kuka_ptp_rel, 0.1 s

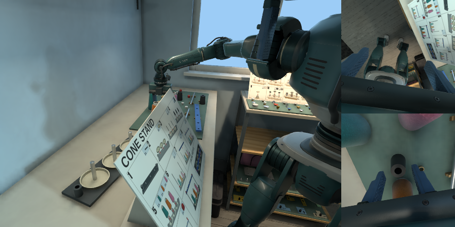R joints 102 118 -117 84 -95 74 104, 154 -683 896, -2 -1 -100, -70 71 0, 52. L joints 127 14 -89 93 -53 97 -98, 352 -9 1257, 0 0 -100, 0 -100 0, 110. Torso joints 455. Base. Camera 667 113 1295, -53 -73 -42, -82 58 3

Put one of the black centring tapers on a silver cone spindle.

R: PTP_REL {A1 0.18, A2 -0.41, A3 -1.35, A4 -0.64, A5 0.33, A6 -1.18, A7 -0.15}
